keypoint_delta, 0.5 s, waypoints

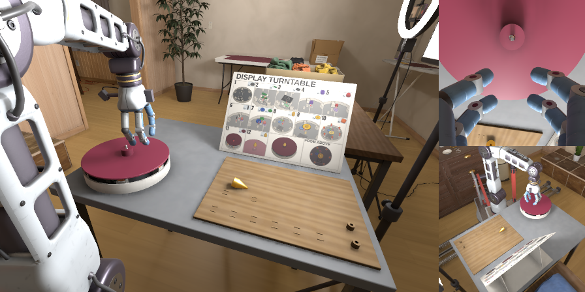R -211 288 574, 7 100 3, 2 -3 100, 43, tips 19 -29 147, 18 30 147, -18 27 146, -18 -27 146. Base. Camera 1168, 2 48 88, 100 -5 0

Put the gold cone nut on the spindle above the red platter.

R556490485464502515531499482t500500500i500498500m500501500r500499500 B500500500
